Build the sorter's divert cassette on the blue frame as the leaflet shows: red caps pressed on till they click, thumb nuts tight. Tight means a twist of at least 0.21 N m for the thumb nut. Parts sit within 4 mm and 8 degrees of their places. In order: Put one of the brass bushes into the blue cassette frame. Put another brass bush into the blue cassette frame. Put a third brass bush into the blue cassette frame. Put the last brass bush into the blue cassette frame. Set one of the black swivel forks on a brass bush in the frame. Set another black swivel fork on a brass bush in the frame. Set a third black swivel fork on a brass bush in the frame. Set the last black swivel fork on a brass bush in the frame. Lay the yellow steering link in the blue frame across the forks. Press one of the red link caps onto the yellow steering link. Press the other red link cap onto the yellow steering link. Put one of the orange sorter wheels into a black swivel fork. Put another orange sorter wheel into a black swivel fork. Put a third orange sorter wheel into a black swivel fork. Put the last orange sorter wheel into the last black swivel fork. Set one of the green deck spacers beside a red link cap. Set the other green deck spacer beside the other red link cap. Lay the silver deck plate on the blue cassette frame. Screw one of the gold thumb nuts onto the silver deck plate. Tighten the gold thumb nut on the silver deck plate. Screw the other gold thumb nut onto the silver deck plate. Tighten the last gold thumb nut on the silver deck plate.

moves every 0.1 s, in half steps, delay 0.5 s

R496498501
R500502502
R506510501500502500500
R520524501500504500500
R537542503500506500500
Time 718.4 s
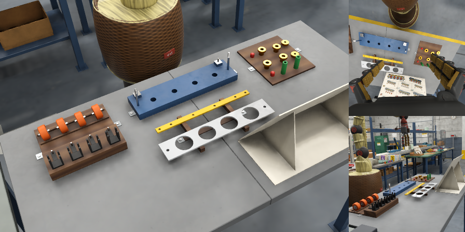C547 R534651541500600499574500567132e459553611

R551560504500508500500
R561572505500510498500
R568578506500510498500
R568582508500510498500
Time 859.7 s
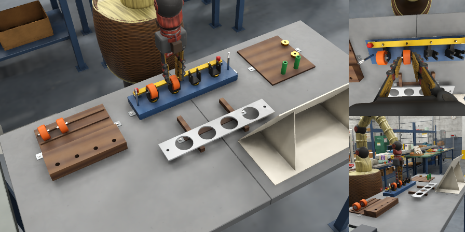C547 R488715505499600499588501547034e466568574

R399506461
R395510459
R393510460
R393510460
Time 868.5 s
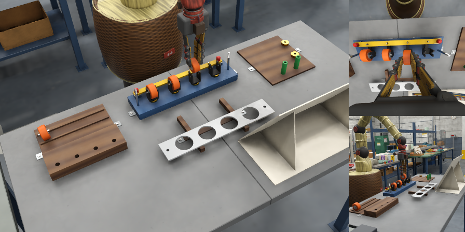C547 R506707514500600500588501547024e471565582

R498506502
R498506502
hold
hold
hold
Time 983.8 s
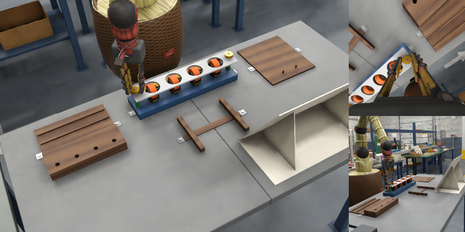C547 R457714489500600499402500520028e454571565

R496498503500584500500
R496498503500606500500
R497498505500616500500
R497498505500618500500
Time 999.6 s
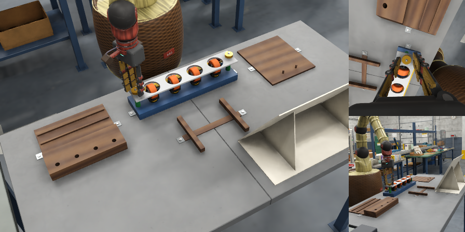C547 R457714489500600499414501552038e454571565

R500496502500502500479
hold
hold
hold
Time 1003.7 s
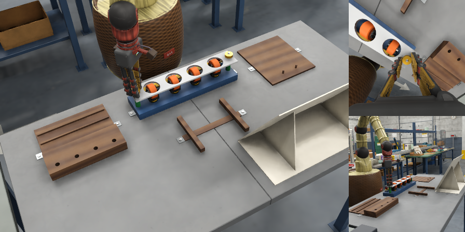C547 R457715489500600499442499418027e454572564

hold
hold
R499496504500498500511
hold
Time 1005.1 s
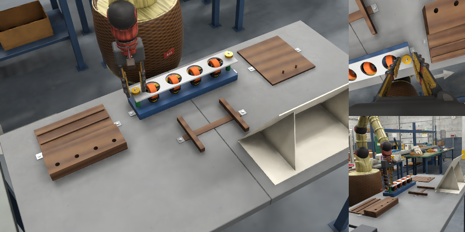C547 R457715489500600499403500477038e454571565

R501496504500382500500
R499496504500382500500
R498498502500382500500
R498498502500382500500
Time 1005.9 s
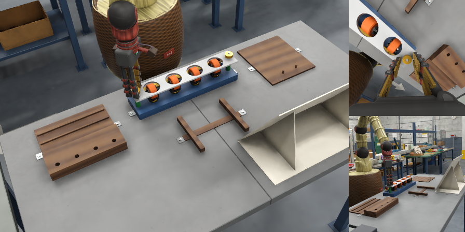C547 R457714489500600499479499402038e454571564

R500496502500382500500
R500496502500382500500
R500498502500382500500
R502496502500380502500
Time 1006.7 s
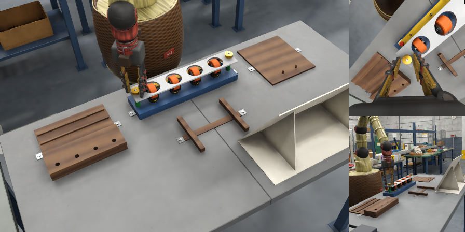C547 R457714488500600499599500488038e454572564

R503496506500382502500
R503496506498382500500
R503496506498382500500
R501498506500382500500
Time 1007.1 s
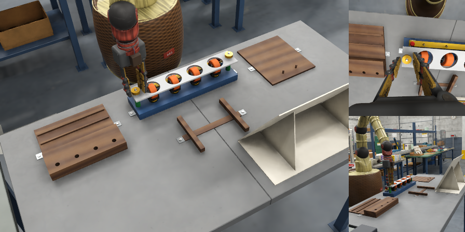C547 R457714488500600499568501573038e454572564

R501496506500382502500
R499496506500382500500
R499496506500382500500
R497496507500382500500
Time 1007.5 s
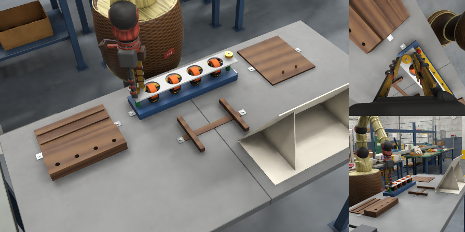C547 R457715489500600499492501600038e454571565

R497496507498406500500
R499496504498450500500
hold
R501498504
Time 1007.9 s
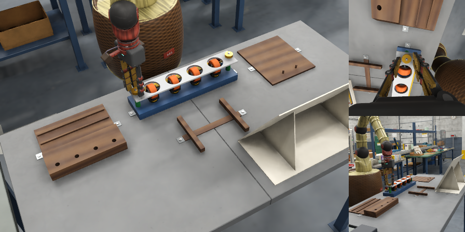C547 R457715489500600499428501570038e455571565

hold
hold
hold
R500496502500500500479
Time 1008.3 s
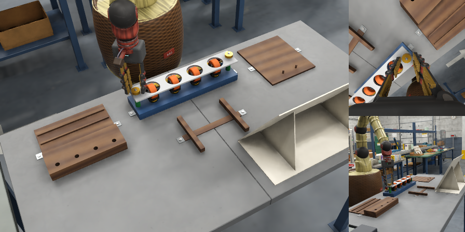C547 R457714490500600498403500523038e454571565

hold
hold
hold
hold
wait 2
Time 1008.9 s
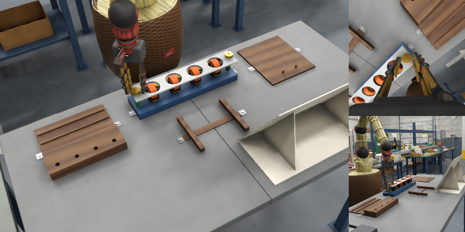C547 R457715490500600499403500524038e454571565

R499496504
R501496504500526500500
R500496502500570500500
R502496502500604500500
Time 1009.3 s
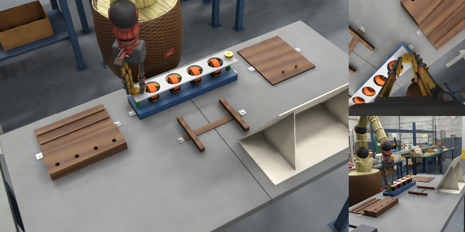C547 R457715490500600499403500524029e454571565

R502496502500616500500
R502496502500618500500
R502496500500620498500
R500496500500620498500
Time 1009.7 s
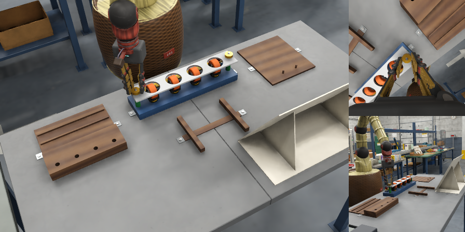C547 R457715490500600499404500529028e454571565

R500496500500618498500
R500496500500618500500
R498496500500620500500
R498496500500620500500
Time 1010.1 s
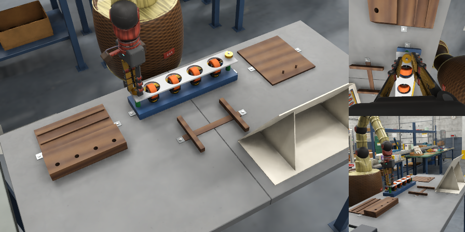C547 R458715489499600499460501592028e455571565

R498496500500618498500
R496496501500618498500
R496496501500618498500
R496496501500620498500
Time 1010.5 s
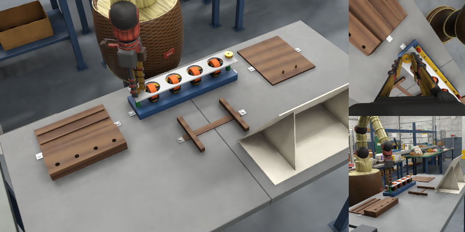C547 R458715488500600499540501592028e455572564

R496494501500620500500
R496494499498620500500
R493494497498620500500
R491496495496622501500
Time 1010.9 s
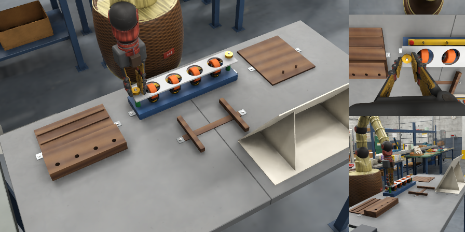C547 R457715488500600499595501532028e454572564

R490496500498622502500
R494496503498620500500
R492496503498620500500
R488496504498620500500
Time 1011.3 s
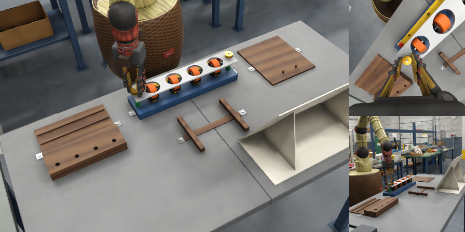C547 R457715489500600500588499453028e454572563

R489496508500622502500
R495496507500620502500
R495496509500620502500
R494496511500620502500
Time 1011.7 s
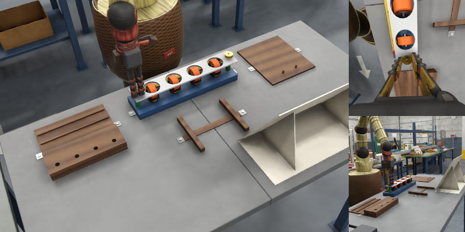C547 R457715489500600499534499406028e454572564

R492496515500622502500
R498496510500596502500
R498498510502552502500
R496498513
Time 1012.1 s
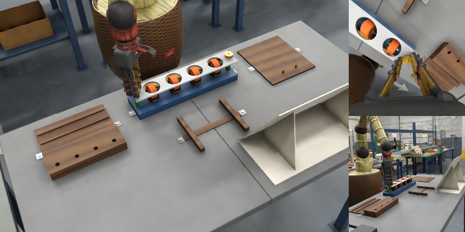C547 R457715488501600499445499416027e454571565

hold
hold
R496498515502500502534
hold
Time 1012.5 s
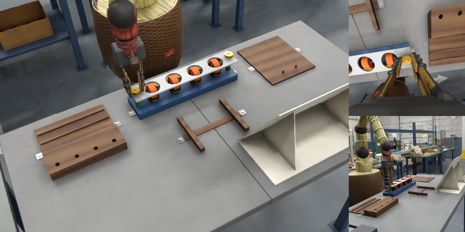C547 R457714489500600498405500469028e454571565

hold
hold
hold
hold
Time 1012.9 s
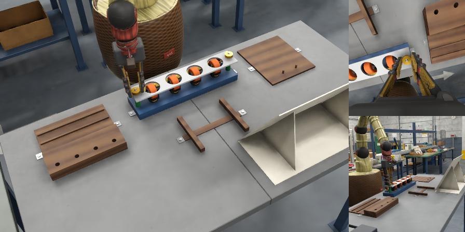C547 R457714488501600498403500476027e454571566

hold
hold
hold
hold
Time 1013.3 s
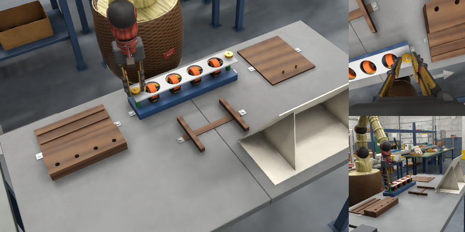C547 R456714490500600499403500476040e454571566

R499490504
R501480504
R500460502
R500438502
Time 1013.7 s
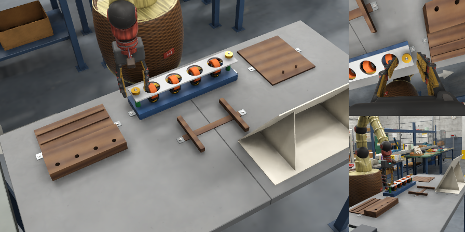C547 R456715490500600499403500476061e454571565

R498418502
R501410504
R501414504
R500428502
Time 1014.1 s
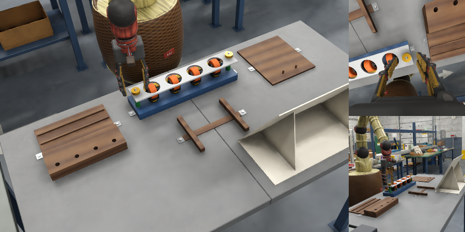C547 R456711490500600499403500476061e454570567

R500448502
R500466502
R501480504
hold
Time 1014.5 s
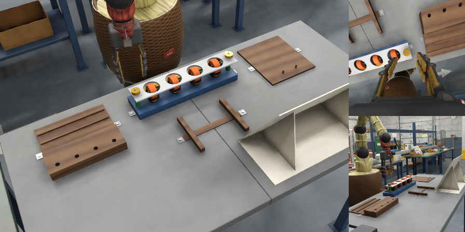C547 R456695490500600498403499476061e454564576

hold
R500496502
hold
hold
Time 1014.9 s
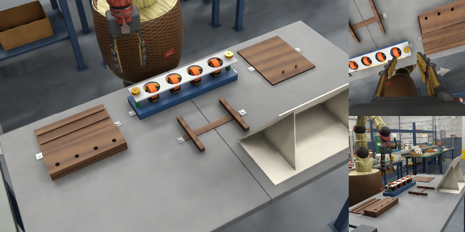C547 R456687490500600499403499476061e454562580

hold
hold
hold
hold
hold
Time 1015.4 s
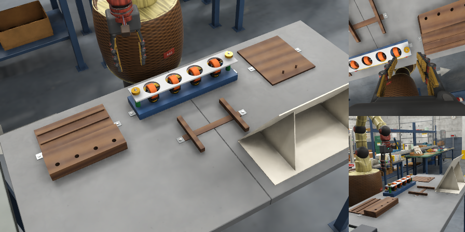C547 R456687490500600499403500476061e454562580

hold
hold
hold
hold
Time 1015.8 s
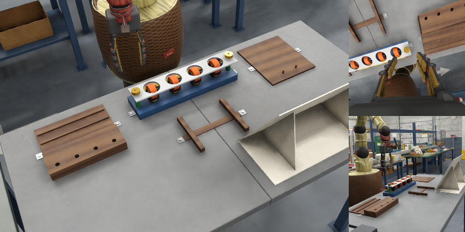C547 R456687490500600499403500476061e454562580

hold
hold
hold
hold
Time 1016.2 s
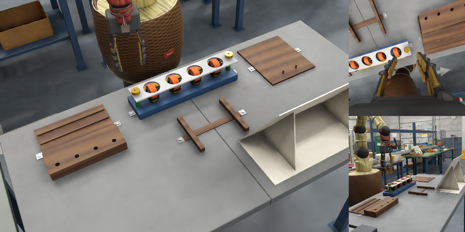C547 R456687490500600499403500476061e454562580

done
